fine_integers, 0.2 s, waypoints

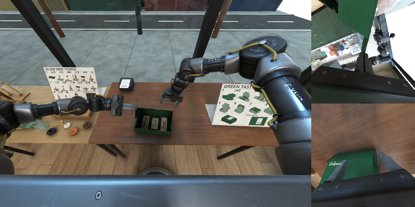R 559 -90 139, 2 21 -98, -12 -97 -21, 96. L 456 112 241, -6 -99 -9, 83 -10 55, 2. Base. Head 0 52. Camera 125 0 697, 62 0 -79, 0 -100 0
55936,-9014,13888,-29283,1760,-109,9598,45578,11191,24092,15438,7645,-7842,204,0,0,0,16,9065

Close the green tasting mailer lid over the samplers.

57256,-4968,9884,-29307,1812,-239,9598,45624,11259,23987,15443,7641,-7868,7,4,0,5,14,9066
